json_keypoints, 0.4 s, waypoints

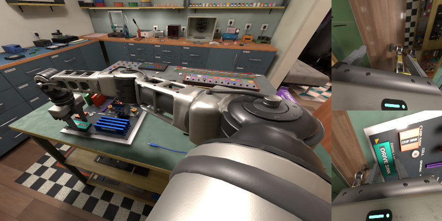R 611 -158 48, 0 -1 -100, 40 -92 1, 43. L 381 384 318, 0 0 -100, 0 -100 0, 110. Base. Head -55 40. Camera 89 -70 437, 44 -63 -64, -82 -57 0
{"right": {"points": [610.8, -157.7, 168.4, 598.4, -129.5, 48.3, 623.5, -187.0, 48.6]}, "left": {"points": [380.8, 384.5, 437.6, 380.9, 319.4, 317.7, 380.7, 449.4, 317.6]}, "base": [0.0, 0.0, 0.000], "head": [-0.958, 0.697]}

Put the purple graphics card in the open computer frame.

{"right": {"points": [609.4, -159.2, 183.7, 597.7, -130.1, 63.7, 622.3, -187.8, 63.7]}, "left": {"points": [381.5, 383.6, 437.5, 381.6, 318.5, 317.6, 381.4, 448.5, 317.4]}, "base": [-0.1, 0.0, -0.001]}
